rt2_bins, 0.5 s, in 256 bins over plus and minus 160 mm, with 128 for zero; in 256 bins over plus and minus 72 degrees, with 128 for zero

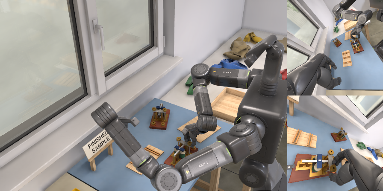R 298 14 99, 1 -1 -100, 79 -62 1, 31, tips 15 24 124, 23 69 125, 6 70 125, -10 40 66, -22 39 60. L 448 380 344, 0 -1 -100, -26 97 -1, 17, tips 15 -24 124, 15 -69 126, 7 -43 74, -10 -40 66, -21 -40 59. Base. Camera -118 1156 1167, 43 -72 -54, -87 -49 -4

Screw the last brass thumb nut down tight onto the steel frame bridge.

0 129 129 128 128 129 186 167 128 128 128 128 128 128 128 128 128 128 128 128 128 128 128 128 128 128 128 128 128 210 128 128 128 128 128 128 128 128 128 128 128 128 128 128 128 128 128 128
